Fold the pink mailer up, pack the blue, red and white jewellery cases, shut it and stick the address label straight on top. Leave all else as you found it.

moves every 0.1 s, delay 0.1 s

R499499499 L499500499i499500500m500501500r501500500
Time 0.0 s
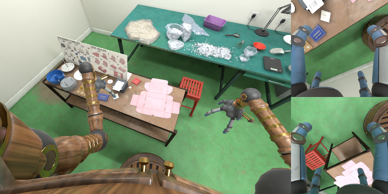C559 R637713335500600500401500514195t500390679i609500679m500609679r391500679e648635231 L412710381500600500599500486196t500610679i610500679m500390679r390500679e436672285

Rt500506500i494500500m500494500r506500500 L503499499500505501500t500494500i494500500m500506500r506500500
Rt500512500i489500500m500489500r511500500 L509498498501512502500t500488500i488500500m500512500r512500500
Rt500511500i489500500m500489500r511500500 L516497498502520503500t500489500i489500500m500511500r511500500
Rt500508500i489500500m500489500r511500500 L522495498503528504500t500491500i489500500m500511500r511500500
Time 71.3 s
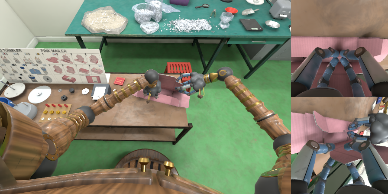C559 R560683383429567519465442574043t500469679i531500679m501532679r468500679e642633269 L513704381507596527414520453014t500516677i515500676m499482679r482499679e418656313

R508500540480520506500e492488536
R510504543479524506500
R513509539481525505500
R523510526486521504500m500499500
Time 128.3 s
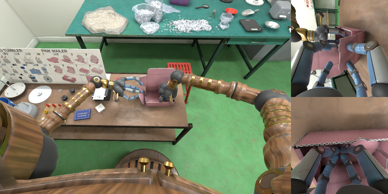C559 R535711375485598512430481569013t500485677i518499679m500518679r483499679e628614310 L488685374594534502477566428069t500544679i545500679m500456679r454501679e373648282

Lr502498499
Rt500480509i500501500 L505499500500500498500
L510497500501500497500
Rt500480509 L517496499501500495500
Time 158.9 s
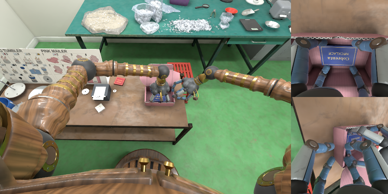C559 R557700375443582501442459571048t500466679i534500678m500534679r467500679e648596297 L525710375501600501429501430104t500562679i562502679m498438679r435498679e427612352

Ri498493501 Lt500502500i503499500m500497500r497501500
Li504499499m500496499r496501499
Lt500502500m500496499
Li504499499m500495499r495501500
Lt500502499i505499499r494501500
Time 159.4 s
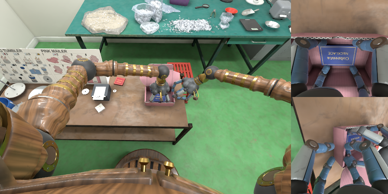C559 R557700375443582500442459571048t500466679i534500679m500534679r467500679e648596297 L525711375501600501429501430105t500563679i563501679m499438679r435499678e427612352

Lm500494499r493501500
Ri499493500 Li505500499m499494499
Lm499493499r493500499
Li505500499r493500499
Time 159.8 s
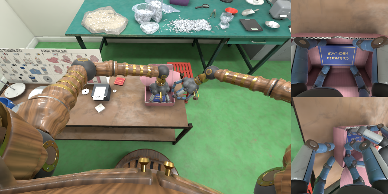C559 R557700375443582500442460571048t500466679i534500679m500534679r467500679e648596297 L525711375501600501428501430106t500563678i564500678m499438678r433500678e427612352

Li506501499m499492499
Ri499493499m497498500 Lr493499499
Li507501499m498492499r492499500
L500500500t500502501m498491499
L500493500t500503501
L500483500t500500501i501501500m500498500r499499500e502489505
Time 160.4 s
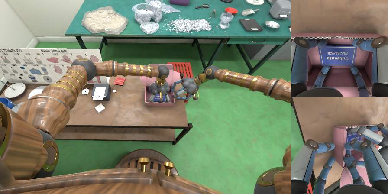C559 R557700375443582500442459571048t500466679i534500678m500533679r467500679e648596296 L525710375500600500428501430107t500563678i564499678m500437678r432500679e427612352

Rm497499500 L500468501t500495499i492501499m500508499r509499499e498482508
L498457501t500490498i485501498m500516498r516499498e494479508
Ri499495501 L495455500t500490498i483499498m500517498r517500498e490480506
Rm497500500 L490458500499499500500r510500499e488481505
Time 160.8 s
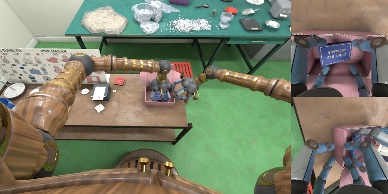C559 R557700375443582500442459571047t500466679i534499678m500533679r467500679e648595296 L525697375500600500428500430096t500556677i560503678m497440678r442500677e424603355

Ri498495500 L490476500t500492499i486497498m503514498r510500499
L495492500500499500500t500503502i505500502m501494502r497500502
Li508500503
Lr494500502
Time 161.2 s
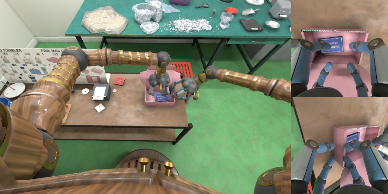C559 R557700375443582500442460571048t500466679i534500679m500534679r467500679e648595296 L522688375500600500429500429083t500553678i550500677m500450677r449500678e421600356

R499499499500500500500
hold
Ri499495500m498500501
Ri499497500
